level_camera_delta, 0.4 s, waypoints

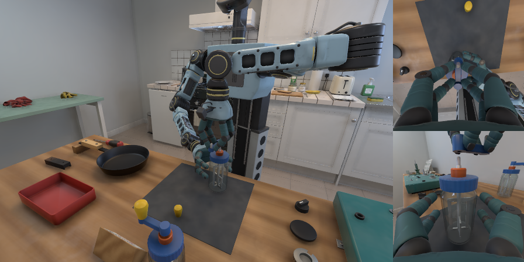R 72 335 512, 42 0 -91, -91 0 -42, 75, tips 19 -45 131, 19 45 131, -19 45 131, -19 -45 131. L 57 235 487, 0 100 0, -82 0 57, 8, tips 18 12 130, 19 -13 131, -19 -13 131, -19 12 131. Base. Camera 410, 0 37 93, 100 -1 0

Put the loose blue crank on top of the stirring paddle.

R500500500500500500501t500499500i500501500m500500500r500500500 L503509499500500500492t500488495i499519491m499519492r499482492 B500500500
